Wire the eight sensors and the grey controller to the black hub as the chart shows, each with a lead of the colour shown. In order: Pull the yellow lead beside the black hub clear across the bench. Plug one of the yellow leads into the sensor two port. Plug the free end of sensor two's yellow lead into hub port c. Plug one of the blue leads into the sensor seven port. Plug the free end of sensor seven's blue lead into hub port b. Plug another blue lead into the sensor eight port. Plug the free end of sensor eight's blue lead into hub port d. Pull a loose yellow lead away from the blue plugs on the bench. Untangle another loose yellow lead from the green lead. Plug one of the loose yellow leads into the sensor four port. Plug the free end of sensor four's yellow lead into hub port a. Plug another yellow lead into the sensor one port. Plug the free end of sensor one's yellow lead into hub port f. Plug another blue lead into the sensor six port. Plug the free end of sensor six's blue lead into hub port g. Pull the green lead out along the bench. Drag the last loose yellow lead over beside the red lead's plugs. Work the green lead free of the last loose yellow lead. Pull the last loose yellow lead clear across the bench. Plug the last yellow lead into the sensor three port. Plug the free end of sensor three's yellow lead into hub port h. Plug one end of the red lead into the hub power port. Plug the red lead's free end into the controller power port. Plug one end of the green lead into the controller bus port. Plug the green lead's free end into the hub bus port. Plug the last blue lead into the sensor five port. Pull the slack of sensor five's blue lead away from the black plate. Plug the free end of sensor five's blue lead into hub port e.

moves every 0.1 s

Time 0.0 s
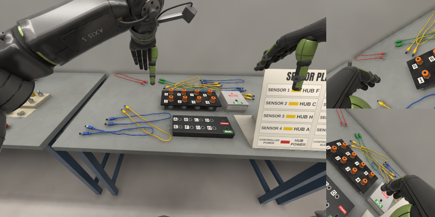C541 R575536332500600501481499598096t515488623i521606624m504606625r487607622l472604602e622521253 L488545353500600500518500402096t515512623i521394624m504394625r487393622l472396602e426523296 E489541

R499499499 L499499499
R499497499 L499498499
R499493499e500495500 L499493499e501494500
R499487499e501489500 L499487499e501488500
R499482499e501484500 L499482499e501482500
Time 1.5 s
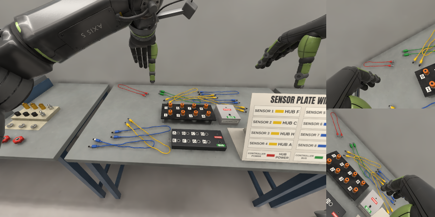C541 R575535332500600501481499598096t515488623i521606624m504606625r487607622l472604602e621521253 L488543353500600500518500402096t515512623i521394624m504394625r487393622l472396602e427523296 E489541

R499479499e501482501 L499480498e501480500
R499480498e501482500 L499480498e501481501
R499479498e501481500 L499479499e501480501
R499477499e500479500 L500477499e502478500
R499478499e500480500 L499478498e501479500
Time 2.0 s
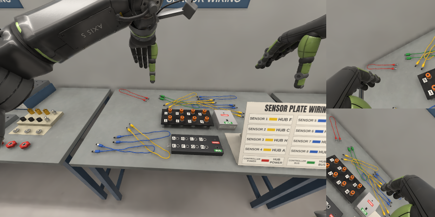C541 R575535332500600501481499598096t515488623i521606624m504606625r487607622l472604602e621521253 L488543353500600500518500402096t515512623i521394624m504394625r487393622l472396602e427523296 E489541

R499479498e501482500 L499480498e501480500
R499481498e502483501 L499481499e500481501
R499485499e503486501 L499485499e500483502
R499491499 L499491498e500490501
hold
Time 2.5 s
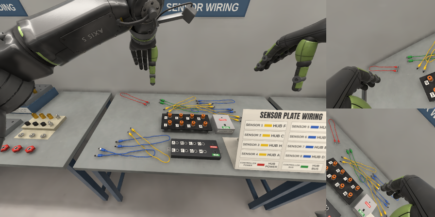C541 R575537332500600501481499598096t515488623i521606624m504606625r487607622l472604602e622521253 L488545353500600500518500402096t515512623i521394624m504394625r487393622l472396602e426523296 E489541

hold
hold
hold
hold
hold
Ri498500500m500487500r500495501 L499499499
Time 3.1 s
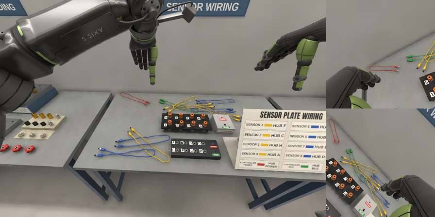C541 R575536331500600501481499598096t515488623i521606624m504606625r487607622l472604602e622521253 L488545353500600500518500402096t515512623i521394624m504394625r487393622l472396602e426523296 E489541

Ri496500500m500461491r500472499l501485506
Ri495500500m501444468r501440477l505454502
Rm502455454r502443452l507438477
Ri498500500m502479461r505469448l506455454
Rr502494470l504484459
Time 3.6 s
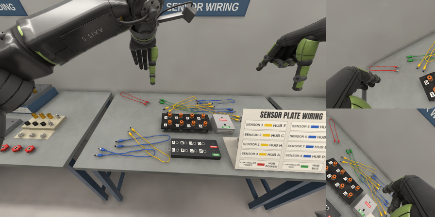C541 R575536331500600501481499598072t515488623i516605624m506544577r490540571l478538572e622521253 L488545353500600500518500402096t515512623i521394624m504394625r487393622l472396602e426523296 E489541

Rr500499493l500499480
Rr500500498l501500497
Rr500500498l501500497
Rl501501498 Li498500500m500513500r500505501
Rl500500498 Li496500500m500539491r500528499l501515506
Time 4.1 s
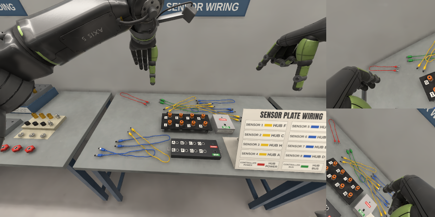C541 R575536331500600501481499598072t515488623i515606624m506544575r490540567l479539560e622521253 L488545353500600500518500402096t515512623i520394624m504403625r487397622l472396603e426523296 E489541

Rl500500499 Li495500500m501556468r501560478l505546502
Lm502545454r502557452l507562477
Li498500500m502521461r505532448l506545453
Lr502506468l503516461
Lr500500489l500500480
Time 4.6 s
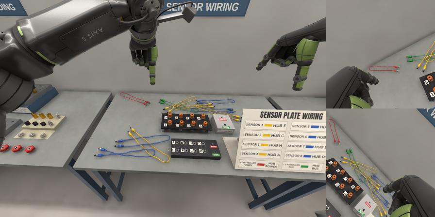C541 R575536331500600501481499598072t515488623i515606624m506544575r490540566l479539559e622521253 L488545353500600500518500402071t515512623i515395624m506456575r490460567l478461564e426523296 E489541

Ll501500496
Ll501500497
R502502500500502501500
R506508502500507503500
R511516505500511506500 Ll500500499
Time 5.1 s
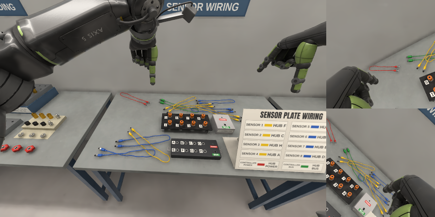C541 R578539333497600501488499599072t515488623i515606624m506544575r490540566l479539559e623523253 L488545353500600500518500402072t515512623i515394624m506457575r490460566l479461560e426523296 E489541

R513523509500515508500e511533509
R512530512499518510500e510539513
R506534516500520511500e508544516
R498534518501520512500e504545521
R490532520502519512500e499545526
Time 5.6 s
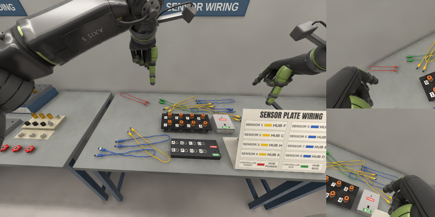C541 R580557342476597506523500597072t515488623i515606624m506544575r490540566l479539559e627545260 L488545353500600500518500402072t515512623i515394624m506457575r490460566l479461560e426523296 E489541

R482528521503518511500e495543529
R475523520504516511500e490538531
R472515518504513510500e489530528
R473510514504509508500
R478504510504506507500
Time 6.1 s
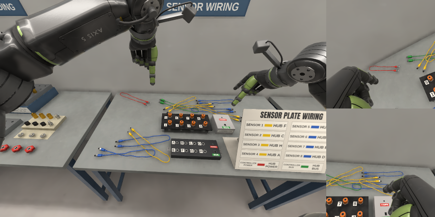C541 R567567352461590520546500589072t515488623i515606624m506544575r490540566l479539559e623564275 L488545352500600500518500402072t515512623i515394624m506457575r490460566l479461560e426523296 E489541

R485501506503504504500
R492499502502502502500
hold
hold
hold
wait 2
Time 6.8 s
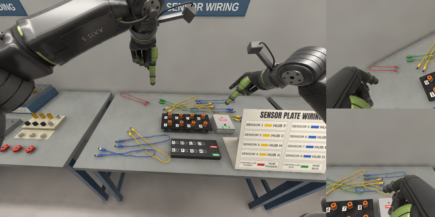C541 R564567354459588523549500587072t515488623i515606624m506544575r490540566l479539559e621567279 L488545352500600500518500402072t515512623i515394624m506457575r490460566l479461560e426523296 E489541

R498498497
hold
hold
hold
L499499498500500499500
R499498499 L501500498499500497500
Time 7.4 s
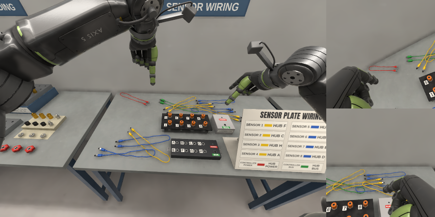C541 R564567353459588523549500587072t515488623i515606624m506544575r490540566l479539559e621567279 L488545352501600500518500402072t515512623i515394624m506457575r490460566l479461560e426523296 E489541

L504503497498500494500
L508505495497500490500
L511506493495499485500e493508501
L514507491493499481500e490509501
L516505489491498477500e489513502
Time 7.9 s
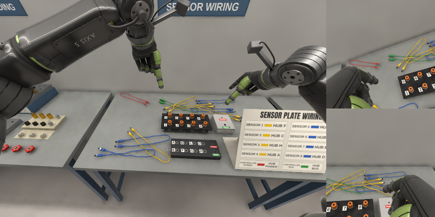C541 R564567354459588523549500587072t515488623i515606624m506544575r490540566l479539559e620567279 L495548349527596490517485403072t515512623i515394624m506457575r490460566l479461560e423527297 E489541

L519503486489497473500e487517502
L519500483486495469500e484520501
L519494481482494466500e482523500
L517487480478493463500e481525499
L514479480474491461500e481527498
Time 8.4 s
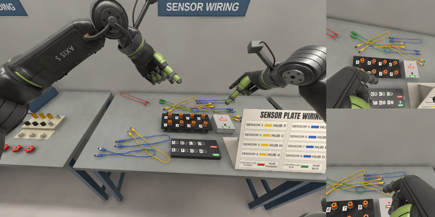C541 R564567354459588523549500587072t515488623i515606624m506544575r490540566l479539559e621567279 L508544339579554471506446416072t515512623i515394624m506457575r490460566l479461560e413538297 E489541

L508472480470490459500e478529495
L499465482465489458500e476531492
L489459486461489458500e478533491
L478455492456490457500e476534487
Re501498499 L467455497452492456500e476535483
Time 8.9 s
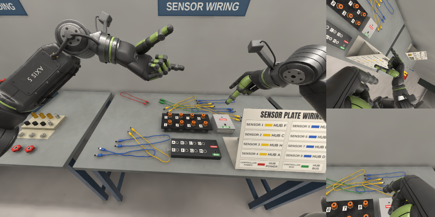C541 R564566354459588523548500587072t515488623i515606624m506544575r490540566l479539559e621567279 L504519333591462485459414470072t515512623i515394624m506457575r490460566l479461560e400554292 E489541

L455457503449494456500e477535481
L445463509446496457500e478535478
L437473513444499457500e478532475
L432483516443502456500e478531471
L428493519443504455500e480529469
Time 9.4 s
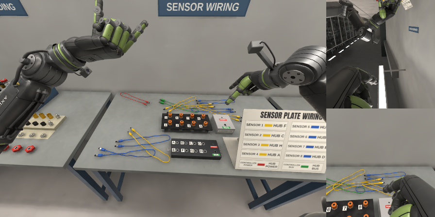C541 R564567354459588523548500587072t515488623i515606624m506544575r490540566l479539559e621566279 L470503343539428557409478535072t515512623i515394624m506457575r490460566l479461560e387571278 E489541

L426501523445504454500e481522469
L427507526450500456500
L429513525456497459500
L432519520459495460500
L435526515461494460500
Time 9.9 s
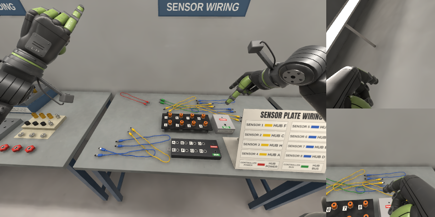C541 R564567354459588523549500587072t515488623i515606624m506544575r490540566l479539559e621566279 L430513358500488599432573509072t515512623i515394624m506457575r490460566l479461560e377576262 E489541

L440532509463494460500e487499475
L445537503465493461500e487496474
L451538495468491462500e489495476
L458540489470489463500e490495477
L464541485471488466500
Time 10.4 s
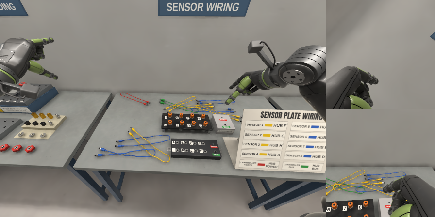C541 R564567354459588523549500587072t515488623i515606624m506544575r490540566l479539559e621566279 L404536357501550587498587450072t515512623i515394624m506457575r490460566l479461560e370575248 E489541

L469539480473488468500
L474536476475487471500
L479534474477486474500
L483531472478486477500
L486528471480487479500
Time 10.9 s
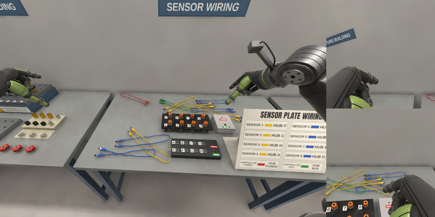C541 R564567354459588523549500587072t515488623i515606624m506544575r490540566l479539559e621566279 L392557343517578560550545426072t515512623i515394624m506457575r490460566l479461560e367571238 E489541

L489525472482487482500
L491521473484488485500
L493517474486489488500
L495514476487490491500
L496510480489491492500
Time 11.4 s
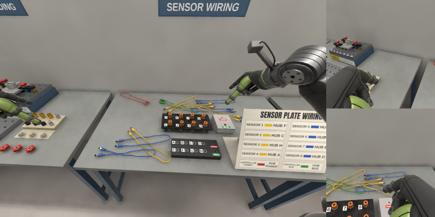C541 R564567354459588523549500587072t515488623i515606624m506544575r490540566l479539559e621566280 L388568329527587542573510432072t515512623i515394624m506457575r490460566l479461560e365566230 E489541

L497507484492493494500
L498505487494495496500
L499503491496497498500
L500501495498499499500
hold
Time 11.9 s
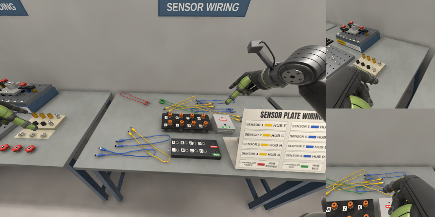C541 R564567354459588523549500587072t515488623i515606624m506544575r490540566l479539559e621567280 L388571324530588536577500437072t515512623i515394624m506457575r490460566l479461560e364564228 E489541

hold
hold
hold
L500498498
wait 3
E506504
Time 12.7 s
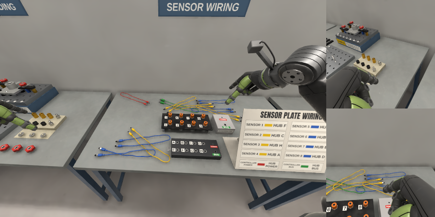C541 R565567354459588523549500587072t515488623i515606624m506544575r490540566l479539559e621567279 L388570324530588536577500436072t515512623i515394624m506457575r490460566l479461560e364564228 E489541

E523515
E541527
E546531
E533523
hold
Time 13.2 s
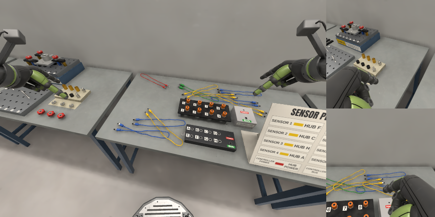C548 R585564342464588530563500577072t515488623i515606624m506544575r490540566l479539559e628564258 L406568344536588530565500424072t515512623i515394624m506457575r490460566l479461560e366562254 E499548

hold
hold
hold
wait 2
L513506496500502500500t500494502i500506502
L526514494500505500500t500488502i500511502
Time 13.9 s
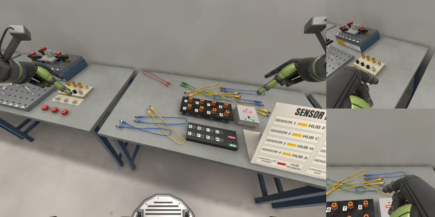C548 R587564341464588530564500577072t515488623i515606624m506544575r490540566l479539559e628564257 L410569345536588530563500422070t515511623i515396624m506457575r490460566l479461560e367562256 E500548

L537521493500508501500t500489501i500512501
L543525493500510501500t500490499i500511497
L546527492500511500500t500492495i500510491
L545526492499510500500t500490489i501513483
L545526492499510500500t501488484i501511486
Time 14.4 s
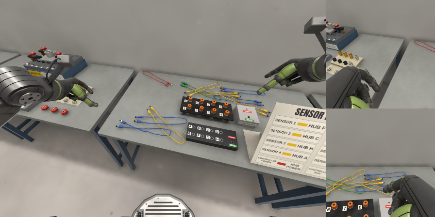C548 R587564341464588530564500577072t515488623i515606624m506544575r490540566l479539559e628564257 L432583341540589522548500412040t515492620i516419616m506457575r490460566l479461560e371572263 E500548

L546526492500511500500t501490487i501509492
L545526492500510501500t501488492i501509498
L545526492500510501500t500490497i501513499
L545526492500510500500t501489499i501505500
L545527492500510500500i501505500
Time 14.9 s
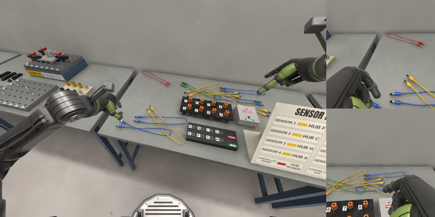C548 R587564341464588530564500577072t515488623i515606624m506544575r490540566l479539559e628564257 L458598337542589514531500405014t517475606i517435608m506457575r490460566l479461560e382586274 E500548

L545527492500510500500t501495500i500503500
L545526492500511500500t500500499i500503499
L545526492500511501500t500496497i502510496m500500498r500499498l500500498
L544526492500510501500t500499500i500502500m499500500r500499500l501500500
L545526492500510500500t501493498i501506498m500500498r500500498l500500499e529518509
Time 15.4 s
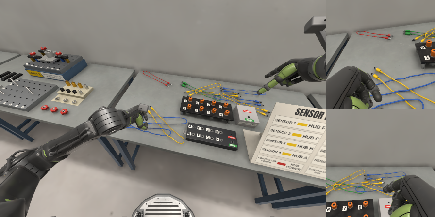C548 R587564340464588530564500577072t515488623i515606624m506544575r490540566l479539559e628564257 L483613332543590505511500401004t518468605i519442606m506457573r490459565l479461559e397600281 E500548

L545526492500510500500t500501502i499495502m500500501r500500501l500500501e529516508
L544527492500510500500e530515507
L543527492500510500500e530515505
L541529492500509500500t500501500e529514503
L537531493500508500500e526513501
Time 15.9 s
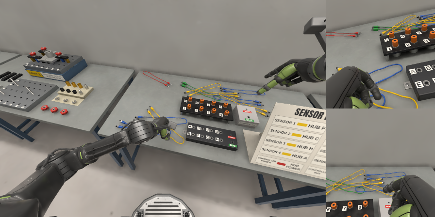C548 R587564340464588530564500577072t515488623i515606624m506544575r490540566l479539559e628564256 L507629328542591496492499400007t518469607i518437608m506457574r490459566l479461560e414608284 E500548

L524529495501505500500e516511497
L509525497501502500500
L500514498
L498504499
hold
